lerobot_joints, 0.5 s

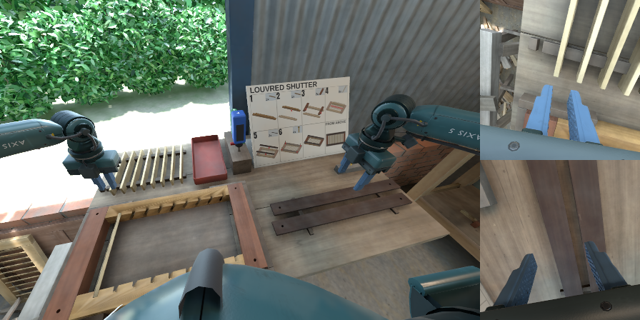R joints 99 77 -104 110 -90 84 -62, 399 -384 106, 0 0 -100, -100 -8 0, 60. L joints 97 50 -112 84 -89 78 -142, 513 342 66, -2 12 -99, 8 -99 -12, 20. Torso joints 410. Base. Head -9 43. Camera 111 -12 494, 72 -11 -68, -15 -99 0
{"right_j1.pos": 99.0, "right_j2.pos": 77.3, "right_j3.pos": -104.2, "right_j4.pos": 109.9, "right_j5.pos": -89.7, "right_j6.pos": 84.4, "right_j7.pos": -62.2, "right_grip.pos": 54, "left_j1.pos": 97.1, "left_j2.pos": 50.1, "left_j3.pos": -112.4, "left_j4.pos": 84.4, "left_j5.pos": -88.9, "left_j6.pos": 78.4, "left_j7.pos": -141.7, "left_grip.pos": 18, "t1.pos": 410.4, "forward.pos": 0.0, "left.pos": 0.0, "turn_left.pos": 0.0, "pan.pos": -8.7, "tilt.pos": 43.0}

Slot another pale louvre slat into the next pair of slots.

{"right_j1.pos": 99.0, "right_j2.pos": 77.3, "right_j3.pos": -104.1, "right_j4.pos": 109.8, "right_j5.pos": -89.7, "right_j6.pos": 84.4, "right_j7.pos": -62.2, "right_grip.pos": 54, "left_j1.pos": 91.4, "left_j2.pos": 44.0, "left_j3.pos": -107.8, "left_j4.pos": 63.4, "left_j5.pos": -81.4, "left_j6.pos": 75.7, "left_j7.pos": -157.3, "left_grip.pos": 18, "t1.pos": 410.3, "forward.pos": -0.2, "left.pos": 0.0, "turn_left.pos": 0.0, "pan.pos": -8.7, "tilt.pos": 43.0}
